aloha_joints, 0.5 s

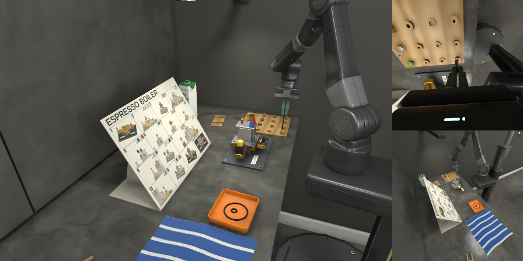R joints 37 35 97 12 59 37, 354 -256 112, -4 25 -97, -99 -14 0, 4. Torso joints 480. Base. Camera 83 992 664, 47 -75 -46, -86 -51 -4
[0.654, 0.608, 1.700, 0.208, 1.031, 0.654, 0.04, 0.480, 0.000, 0.000, 0.000]

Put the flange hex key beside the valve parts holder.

[0.645, 0.614, 1.716, 0.212, 1.006, 0.657, 0.00, 0.480, 0.000, 0.000, 0.000]
